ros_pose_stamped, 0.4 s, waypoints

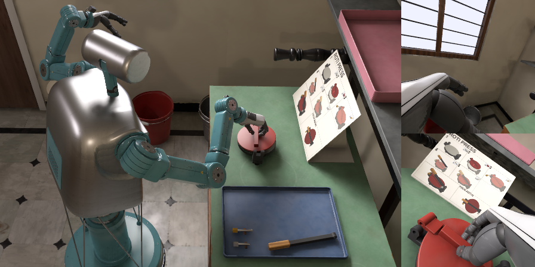R 657 -113 834, 21 5 -98, 84 -52 15, 12, tips 16 33 124, 21 60 125, 4 60 125. L 319 444 1113, 67 -45 -59, -54 -84 3, 96, tips 15 12 123, 21 -106 124, 4 -106 125. Base. Camera -178 -1131 2115, 35 62 -71, 88 -48 1
right_pose: {position: {x: 0.6573, y: -0.1134, z: 0.8344}, orientation: {x: 0.867, y: 0.487, z: 0.108, w: 0.029}}
right_gripper: {position: 0.0125}
right_thumb: {thumb_x: 0.0159, thumb_y: 0.0327, thumb_z: 0.1240}
right_index: {index_x: 0.0206, index_y: 0.0602, index_z: 0.1254}
right_middle: {middle_x: 0.0042, middle_y: 0.0602, middle_z: 0.1251}
left_pose: {position: {x: 0.3194, y: 0.4437, z: 1.1127}, orientation: {x: 0.858, y: -0.246, z: 0.429, w: 0.141}}
left_gripper: {position: 0.0960}
left_thumb: {thumb_x: 0.0151, thumb_y: 0.0119, thumb_z: 0.1231}
left_index: {index_x: 0.0212, index_y: -0.1056, index_z: 0.1243}
left_middle: {middle_x: 0.0041, middle_y: -0.1062, middle_z: 0.1253}
base: {forward: 0.0000, left: 0.0000, turn_left: 0.000}

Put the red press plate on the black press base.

right_pose: {position: {x: 0.6619, y: -0.1169, z: 0.8270}, orientation: {x: 0.870, y: 0.485, z: 0.085, w: -0.021}}
right_gripper: {position: 0.0001}
right_thumb: {thumb_x: 0.0177, thumb_y: 0.0546, thumb_z: 0.1154}
right_index: {index_x: 0.0202, index_y: 0.0456, index_z: 0.1200}
right_middle: {middle_x: 0.0048, middle_y: 0.0535, middle_z: 0.1228}
left_pose: {position: {x: 0.3187, y: 0.4438, z: 1.1126}, orientation: {x: 0.858, y: -0.246, z: 0.429, w: 0.141}}
base: {forward: 0.0001, left: 0.0000, turn_left: 0.000}
